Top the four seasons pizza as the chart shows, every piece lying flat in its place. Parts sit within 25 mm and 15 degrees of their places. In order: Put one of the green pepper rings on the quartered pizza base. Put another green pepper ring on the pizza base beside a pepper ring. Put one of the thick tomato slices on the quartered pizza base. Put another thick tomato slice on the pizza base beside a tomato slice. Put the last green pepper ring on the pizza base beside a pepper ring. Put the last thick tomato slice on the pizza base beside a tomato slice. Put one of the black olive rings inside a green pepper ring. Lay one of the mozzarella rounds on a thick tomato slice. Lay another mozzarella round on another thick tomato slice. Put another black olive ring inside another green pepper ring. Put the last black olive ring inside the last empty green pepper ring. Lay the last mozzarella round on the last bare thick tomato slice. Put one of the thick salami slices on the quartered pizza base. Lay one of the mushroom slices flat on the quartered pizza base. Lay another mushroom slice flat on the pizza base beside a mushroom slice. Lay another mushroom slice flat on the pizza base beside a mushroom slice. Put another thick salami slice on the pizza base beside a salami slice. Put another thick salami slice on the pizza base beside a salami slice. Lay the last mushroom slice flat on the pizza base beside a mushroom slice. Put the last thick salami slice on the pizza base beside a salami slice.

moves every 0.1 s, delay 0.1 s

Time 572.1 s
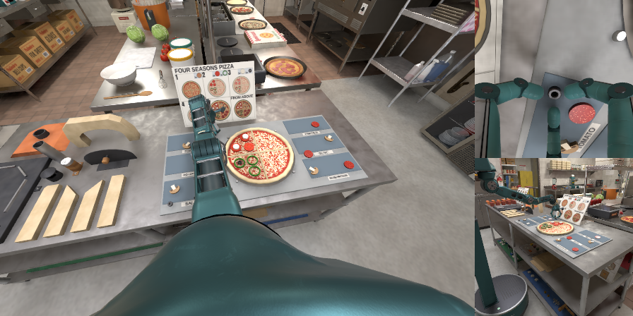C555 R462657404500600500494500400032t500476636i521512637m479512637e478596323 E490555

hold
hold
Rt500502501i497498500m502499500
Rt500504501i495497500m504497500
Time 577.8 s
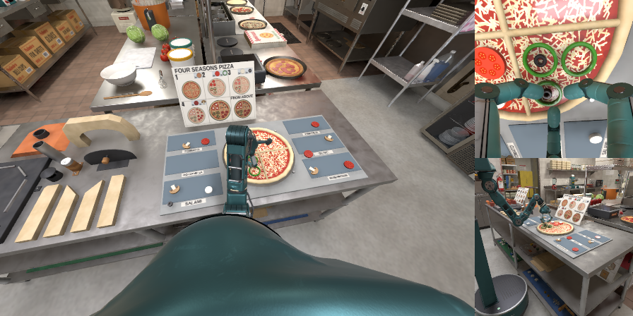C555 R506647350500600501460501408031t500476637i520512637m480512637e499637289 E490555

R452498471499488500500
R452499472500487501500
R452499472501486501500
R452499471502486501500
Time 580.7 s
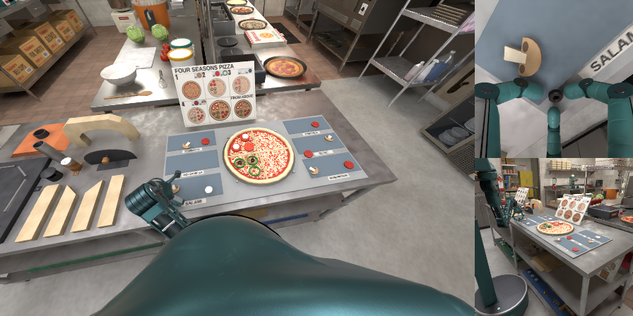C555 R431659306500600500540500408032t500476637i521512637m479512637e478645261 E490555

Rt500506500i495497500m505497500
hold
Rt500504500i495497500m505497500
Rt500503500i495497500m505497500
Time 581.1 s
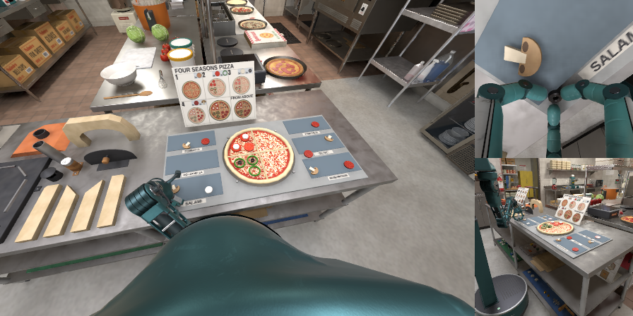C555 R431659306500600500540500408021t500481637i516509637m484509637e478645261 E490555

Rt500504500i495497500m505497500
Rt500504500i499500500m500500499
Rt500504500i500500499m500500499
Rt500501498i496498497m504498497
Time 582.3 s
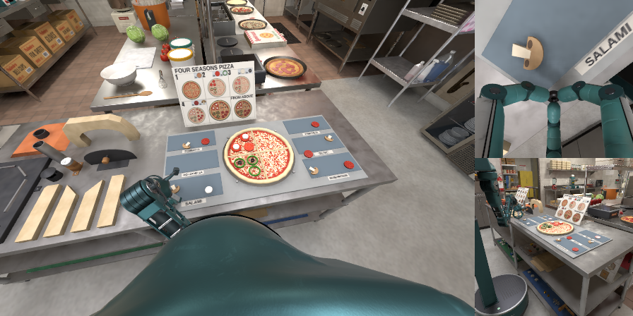C555 R431653306500600500540500408014t500484636i513507637m487508637e475644263 E490555

hold
R500498500
hold
hold
R506497503500502500500
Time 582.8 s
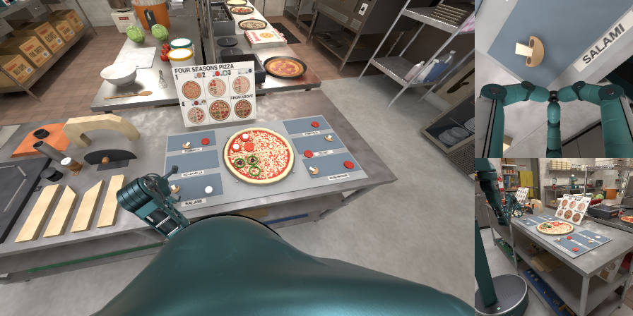C555 R431650306500600500540500408014t500484636i513507637m487508637e473643264 E490555

R514494506500504500500
R527492511501508501500t500502499
R538492516503512503500
R546494519504515503500m504497497
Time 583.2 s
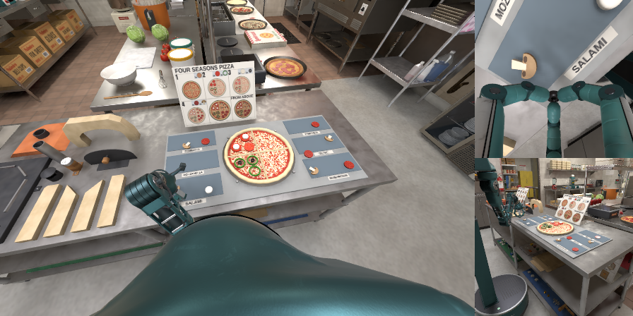C555 R439648309499600501532502405014t500484636i513507637m487508637e475643266 E490555

R550496520504517502500i496498498
R551497521503518501500
R551498522501519500500
R551498522500519499500
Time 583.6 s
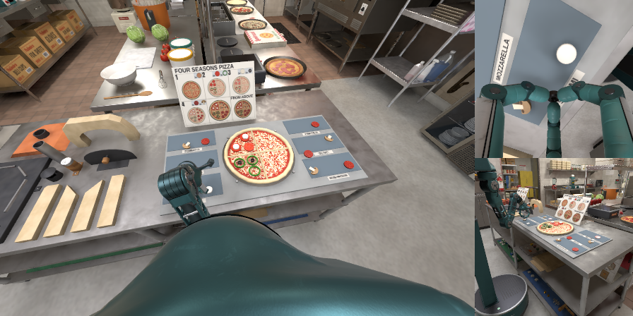C555 R460646318496600507507507401014t500484636i513507637m487508637e483645266 E490555

R551499522500519499500
R552500522500519499500
R552500522499518499500
R551500523497518499500
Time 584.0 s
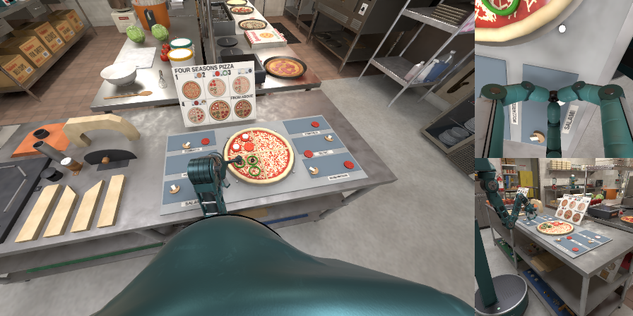C555 R482646327498600507480506402014t500484636i513507637m487508637e489645271 E490555

R552501523496517498500
R552502523496516498500
R550503522496515499500
R546505520498514500500
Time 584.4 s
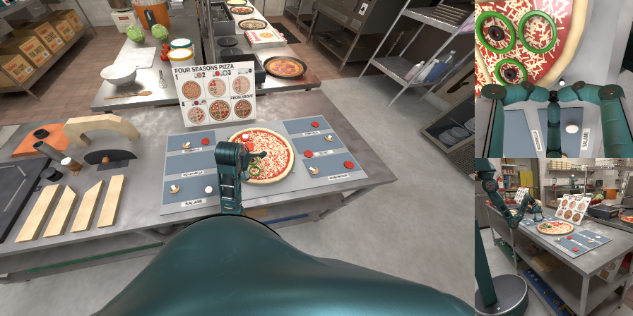C555 R503646336500600501457501410014t500484636i513507637m487508637e496642279 E490555

R540508518500511499500
R528513513500507499500
R517517508500504499500
R507516503
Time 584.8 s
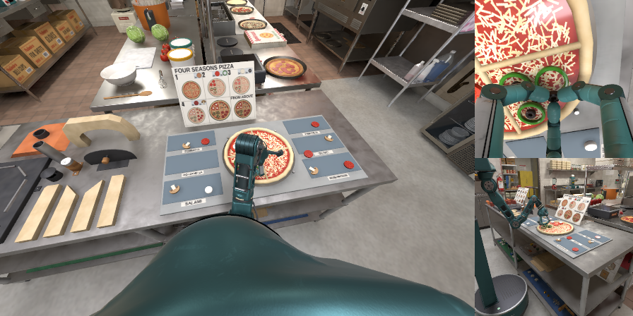C555 R518651343500600499445499417014t500484636i513507637m487508637e502640283 E490555

R501512501i498498499m503497497
R499506500501500500500t500501500i499499500m501499499
Rt500499500i501500500m499500500
Rt500498500i501501500m499501500
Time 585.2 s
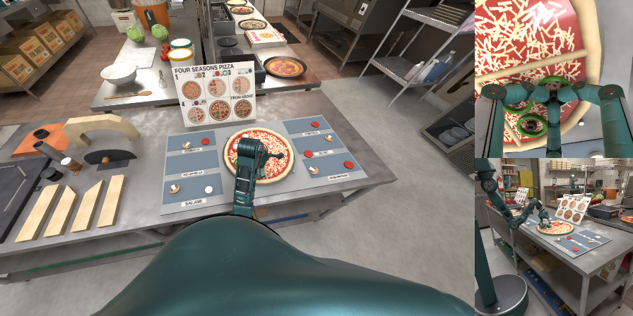C555 R519655343500600500444500417014t500484636i513507637m487508637e502641280 E490555

Rt500497500i502501500m498501500
R500500500t500499500i503502500m498501500
hold
hold
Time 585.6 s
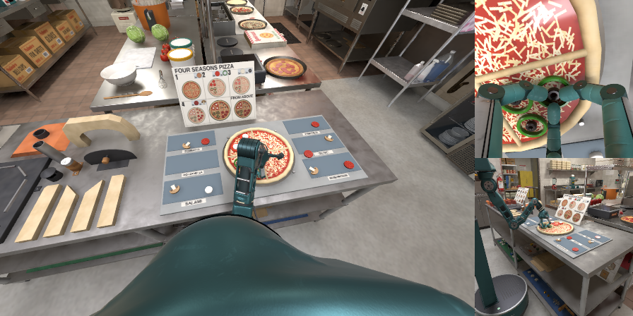C555 R519655343500600500444500417019t500482636i515509637m485509637e502641280 E490555

hold
Rm500500499
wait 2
R500493500
R498485499t500497500i502501499m497501500
R486480494500499500500t500491500i507504499m493504500
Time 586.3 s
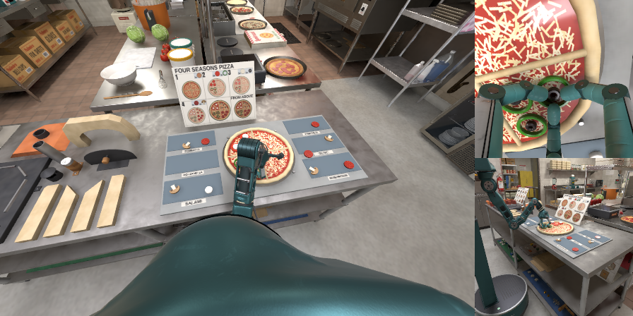C555 R519654343500600500444500417020t500482636i516509637m485509636e502641281 E490555

R471481488500498500500t500488501i510506500m490506500
R457486481503497500500
R450493477505496500500t500496500
R448497476506496500500
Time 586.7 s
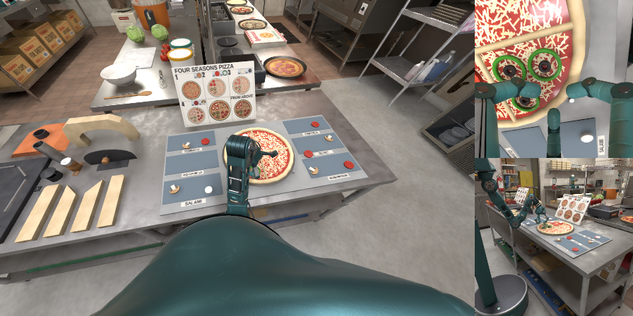C555 R508647338500600502446502416040t500471637i525514637m476514636e498641281 E490555

R448499476507495501500
R449501476506494502500
R450503477504493503500
R456505481502493502500
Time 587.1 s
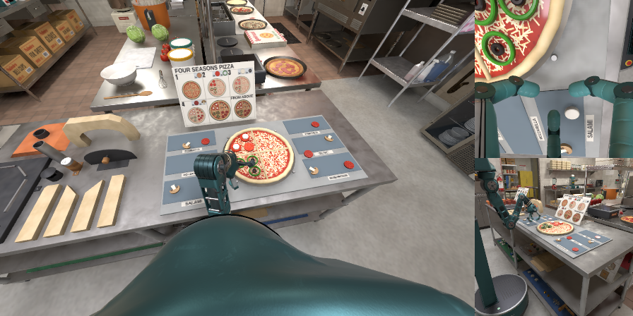C555 R487646329499599512452510413044t500470637i526515637m474515636e490645271 E490555

R464506484500493501500
R475507490498494501500
R485508494496496501500
R493505497
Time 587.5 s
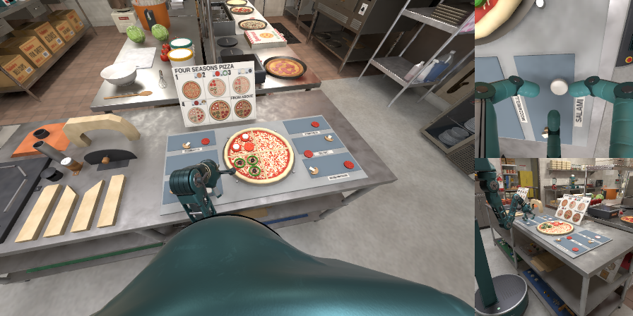C555 R471648322497599513461511409044t500470637i526515637m474515636e487646265 E490555

hold
R500500500500500500500
hold
R500501500
R500506501498500499500
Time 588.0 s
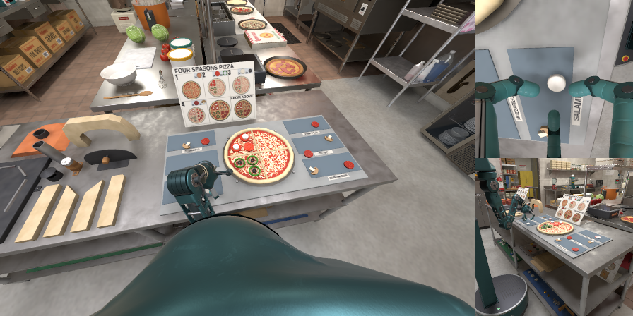C555 R469649321496599511462509408044t500470637i526515637m474515636e486646264 E490555

R500512501496499498500
R500517501494499498500
R500520500494500498500
R500517500495500498500
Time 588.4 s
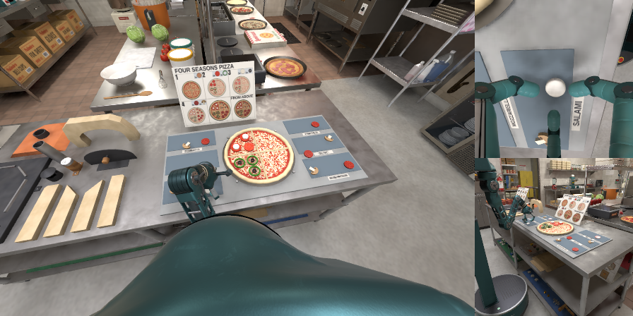C555 R469654321498600505463504407044t500470637i526515637m474515636e487646264 E490555

R500511500497500499500
hold
R500501500
R500500500500500500500
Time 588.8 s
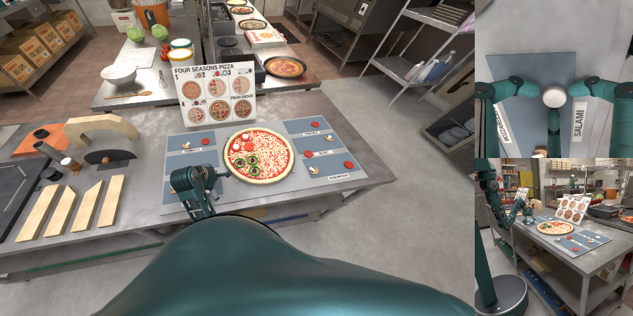C555 R469659321500600500463500407044t500470637i526515637m474515636e488646263 E490555

Rt500506500i495497500m504498500
hold
Rt500505500m504498500
Rt500503500i495497499m504498500
Rt500502500i495497500m504498500
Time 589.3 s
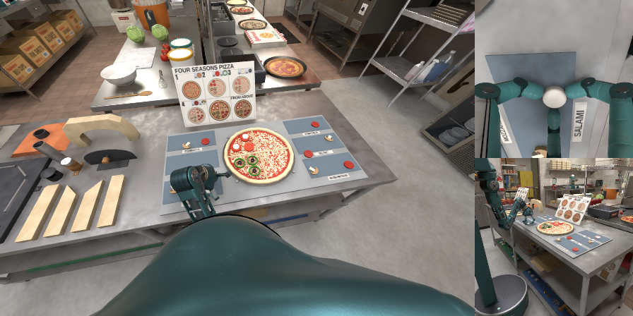C555 R469659321500600500463500407035t500475637i522513637m477513636e488646263 E490555

Rt500503500i495497500m504498500
Rt500503500i496497500m504498500
Rt500499499i499499499m501500499
Rt500501498i496498497m503498498
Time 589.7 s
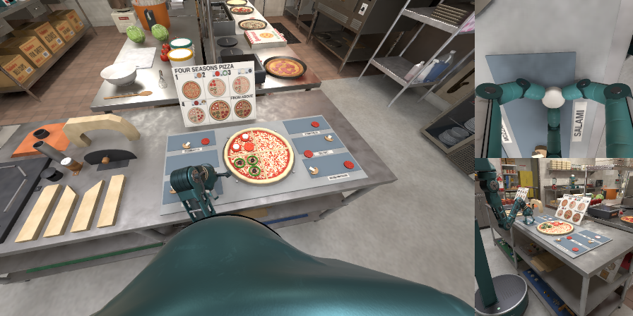C555 R469659321500600500463500407027t500478637i518510637m481511637e487646263 E490555

hold
R500498500t500503499m504498498
R500494500501500500500
R500488500504500501500m503498499
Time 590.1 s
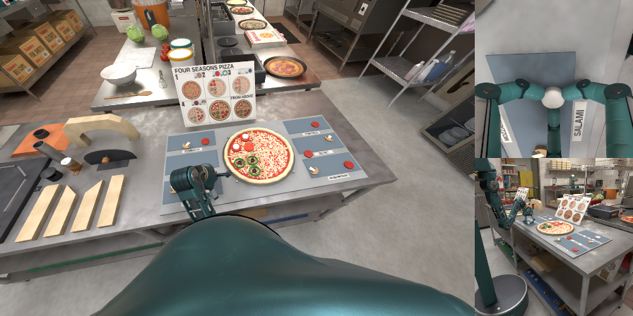C555 R469659321500600500463500407026t500478636i518510636m481511636e487646263 E490555

R500483499505500502500t500501500i497498499m502498499
R500483499505500502500
R500486500504500502500t500501499
R500492500503500501500
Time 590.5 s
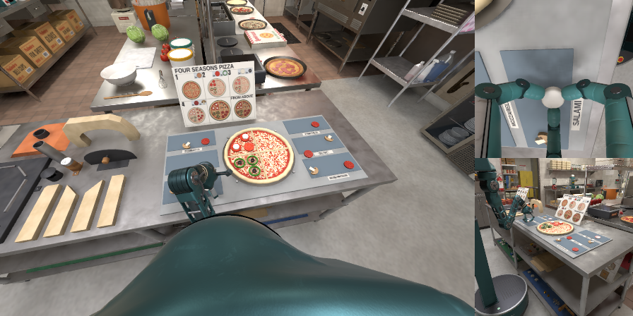C555 R469652321498600507463506407026t500478637i517510637m481511636e487646264 E490555

R500496500
hold
hold
hold
R504497505500501500500
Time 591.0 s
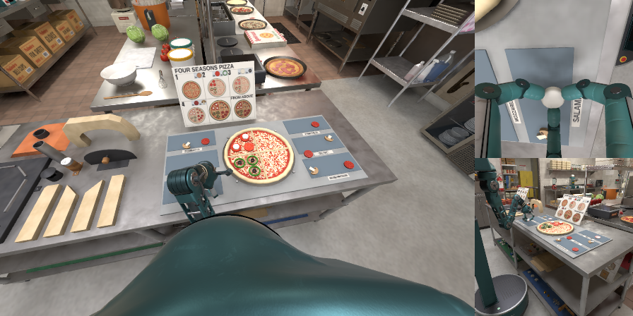C555 R469650321497600509463507407026t500478636i517510637m481511636e486646264 E490555

R510493512501503500500
R518491522500506500500
R525492531499508500500
R531494539497508499500
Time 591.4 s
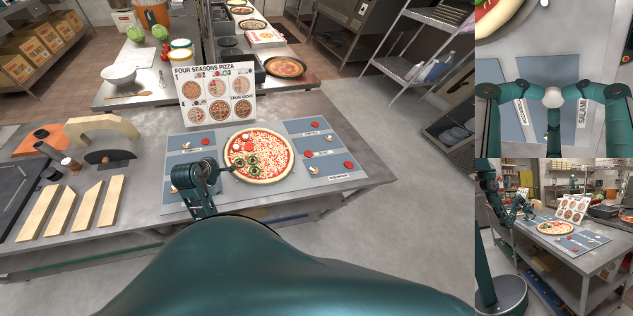C555 R473648326497599510459508409026t500478636i517510637m481511636e486645269 E490555

R534495543495507498500
R536497545494506498500
R536498545494505499500i497497498m503497498
R536499545497504499500i496497498m503497498
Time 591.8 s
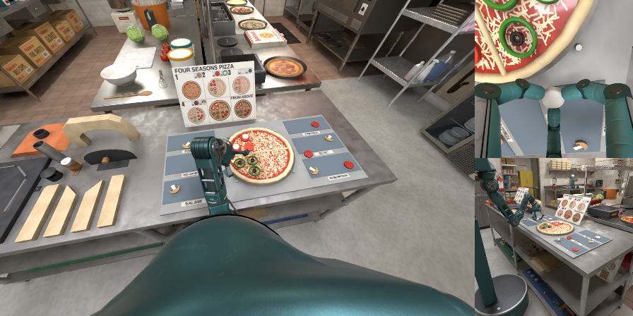C555 R487646343499600503450502414026t500478636i517510637m481511636e488639284 E490555

R535500544499503499500t500502500m503497498
R535501544501503500500m503497498
R534502543i497497497m503497498
R532504540501502500500t500502499i497497497m503497498
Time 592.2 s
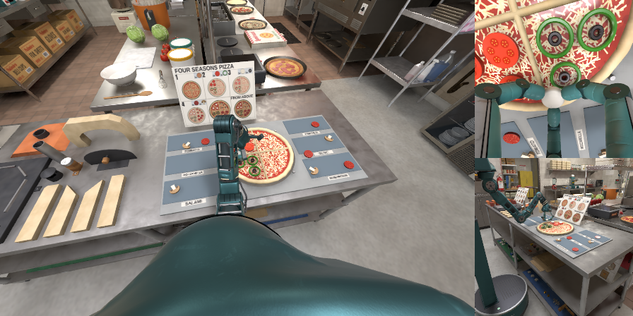C555 R500646359500600498446499416026t500478636i517510637m482511636e495631298 E490555

R527507534501502499500
R519512525
R511517515
R504517507
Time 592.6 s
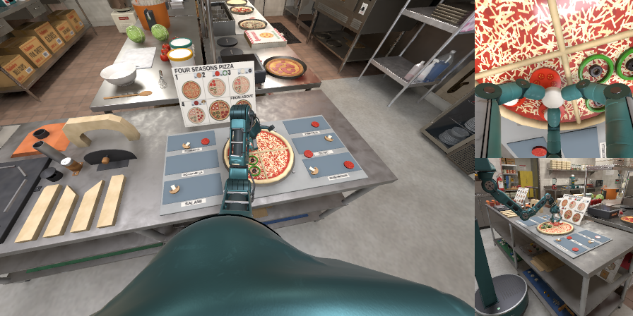C555 R514649375500600498443499418026t500478637i517510636m482511636e500625305 E490555

R501513502501500500500i497498498m502498498
R500507500t500501500i499499500m501499500
Rt500499500i501500500m499500500
Rt500498500i501501500m499501500
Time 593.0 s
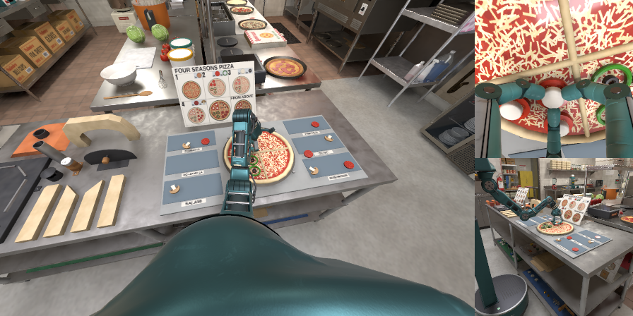C555 R515654377500600499443499418026t500478637i517510636m481511636e501626304 E490555

Rt500498500i502501500m498501500
Rt500497500i502501500m498501500
Rt500498500i502501500
Rt500499500i502501500
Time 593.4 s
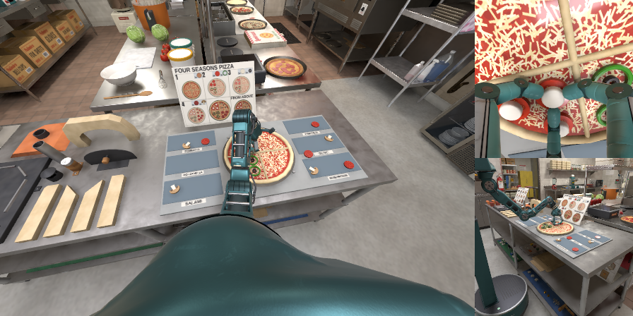C555 R515655377500600500443500418031t500475637i519511637m480512637e501626304 E490555

hold
hold
R500493500
R498486500t500499500i502501500m498501500
R488481503t500493500i507504500m493504500
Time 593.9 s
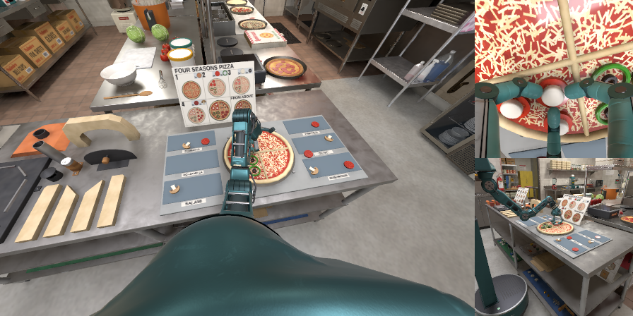C555 R515653377500600500443500418034t500474637i521512637m479512637e501626304 E490555

R475480505t500491503i508505503m492505503
R462485508500499500500
R453491510t500497502
R448496511500500500500
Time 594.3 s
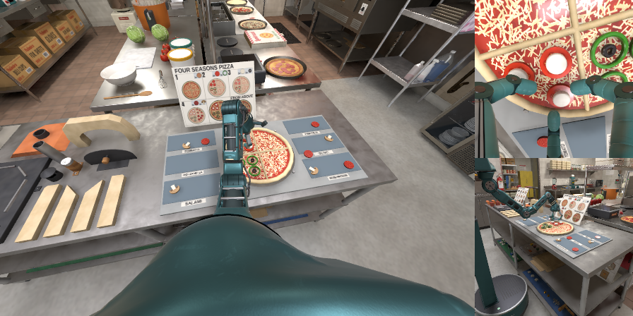C555 R503646380500600500444500417051t500466639i529517640m471517639e496622308 E490555

R448497511500501500500
R448499511500502500500
R449501511
R450503511501501500500
